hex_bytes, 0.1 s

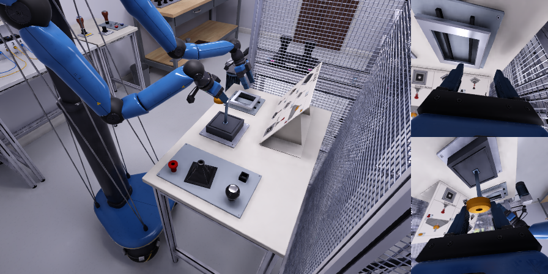R 64 571 863, 46 77 43, -68 0 74, 49. L 249 703 1194, 44 86 -27, 51 1 86, 70. Base. Camera 786, 0 68 73, 100 0 0

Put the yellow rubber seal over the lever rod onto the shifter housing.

79680C885800800800945800800800800800800416800800800
